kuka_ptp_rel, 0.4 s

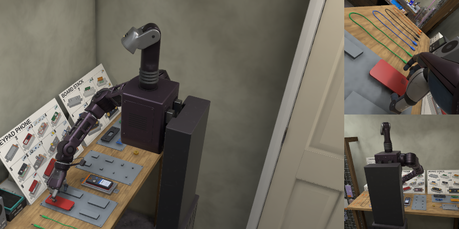R joints 58 14 -111 77 88 -25 -33, 374 88 891, -6 0 -100, -1 100 0, 37, tips 12 5 95, 12 73 96, 5 37 62, -8 34 56, -18 33 50. Torso joints 876. Base. Camera -373 1086 2077, 25 -81 -53, -93 -34 9

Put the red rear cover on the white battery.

PTP_REL {A1 -0.78, A2 -1.90, A3 1.12, A4 -3.11, A5 1.98, A6 -0.89, A7 -2.51}
